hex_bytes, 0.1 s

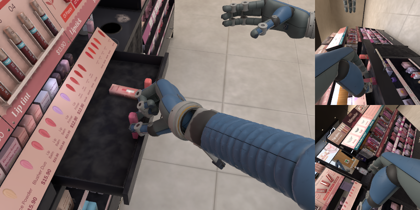R 285 574 944, -94 6 -33, -32 12 94, 154, tips 26 -17 196, 37 167 199, 7 168 200, -22 168 194. L -54 691 603, -74 64 19, -19 8 -98, 6, tips 27 -52 198, 29 -98 200, 11 -70 109, -19 -66 97. Camera 773, 0 72 69, 100 0 0

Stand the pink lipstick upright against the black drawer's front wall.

8008008008008008000008008008008008008008008008008008008008078058057ED80F7F3FFF8008008008008008008008008008008007F2
